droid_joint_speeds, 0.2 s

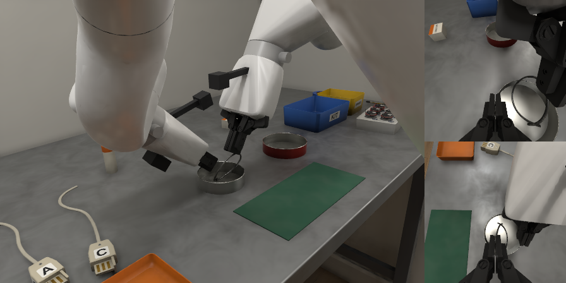R joints -32 19 52 122 23 35 -85, 546 -98 88, 6 50 -86, 100 -9 1, 2. L joints 16 45 13 85 53 49 -115, 612 -79 37, -11 -74 -66, -98 21 -7, 2. Camera 198 350 311, 63 -69 -37, -75 -66 -5

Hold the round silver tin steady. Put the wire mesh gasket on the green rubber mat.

[-0.30, -0.47, 0.17, -0.10, 0.29, 0.52, -0.10, 1.00, 0.00, 0.00, 0.00, 0.00, 0.00, 0.00, 0.00, 1.00]
